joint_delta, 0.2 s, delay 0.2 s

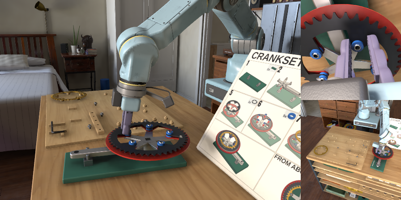R joints -37 62 -19 64 0 57 13, 671 306 909, 15 -3 -99, -15 -99 0, 22. Torso joints 580. Base. Camera 822 866 1156, -34 -89 -29, -93 35 1

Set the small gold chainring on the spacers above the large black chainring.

R498492498498495513498500 B500500500
